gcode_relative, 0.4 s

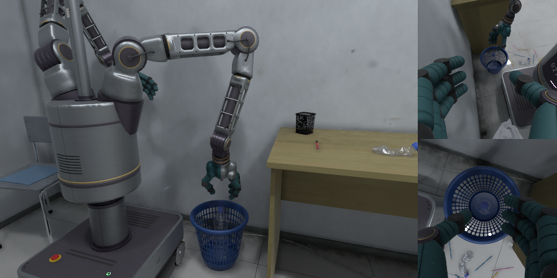R 321 -487 462, 40 12 -91, 31 -95 2, 69, tips 0 -50 232, 37 48 235, 0 47 235, -37 48 235. L 457 26 952, -8 -78 -62, -98 17 -8, 100, tips 0 66 232, 37 -62 235, 0 -62 235, -37 -62 235. Camera -897 -863 1106, 91 33 -27, 33 -94 -3

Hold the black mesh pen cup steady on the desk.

T1 G91 G1 X-3.7 Y-0.2 Z70.2 A0.0 B0.0 C0.0 S69.6
T2 G91 G1 X0.0 Y0.0 Z0.0 A0.0 B0.0 C0.0 S99.8
